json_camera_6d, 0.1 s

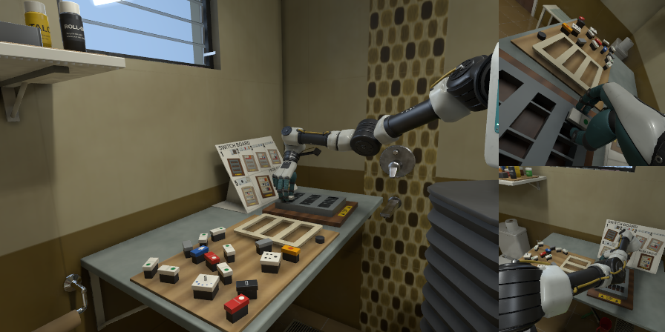R 148 118 1136, 2 99 12, -54 12 -83, 34, tips 15 23 124, 24 72 125, 6 72 125, -10 41 61, -21 39 55. Base. Camera 393, -4 -98 -18
{"arm": {"position": [0.148, 0.118, 1.136], "rotation": [0.841, 0.049, -0.539, -0.541, 0.117, -0.833], "gripper": 0.034, "thumb": [0.015, 0.023, 0.124], "index": [0.024, 0.072, 0.125], "middle": [0.006, 0.072, 0.125], "ring": [-0.010, 0.041, 0.061], "little": [-0.021, 0.039, 0.055]}, "base": [0.000, 0.000, 0.000]}

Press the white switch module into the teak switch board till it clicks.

{"arm": {"position": [0.148, 0.118, 1.136], "rotation": [0.841, 0.050, -0.539, -0.541, 0.117, -0.833], "gripper": 0.035, "thumb": [0.015, 0.022, 0.125], "index": [0.024, 0.072, 0.125], "middle": [0.006, 0.072, 0.125], "ring": [-0.010, 0.040, 0.066], "little": [-0.021, 0.039, 0.057]}, "base": [0.000, 0.000, 0.000]}
